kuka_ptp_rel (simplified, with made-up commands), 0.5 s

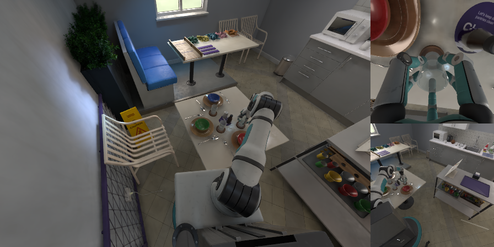R joints 35 72 55 0 52 -11, 632 -393 79, 0 0 -100, 92 -40 0, 48, tips 0 -32 147, 31 -11 147, 19 26 146, -18 26 146, -30 -10 146. Torso joints 751. Base. Head -5 54. Camera 17 178 947, 58 -5 -81, -9 -100 0

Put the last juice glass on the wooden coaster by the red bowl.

PTP_REL {A1 -0.02, A2 0.41, A3 -0.25, A4 0.00, A5 -0.16, A6 0.02}
GRIP(48.8)
SET_thumb({thumb_x 0.0, thumb_y -12.4, thumb_z 4.5})
SET_index({index_x 16.3, index_y -5.1, index_z 6.4})
SET_middle({middle_x 8.0, middle_y 13.3, middle_z 5.9})
SET_ring({ring_x -7.9, ring_y 12.4, ring_z 5.2})
SET_little({little_x -14.8, little_y -3.3, little_z 5.9})
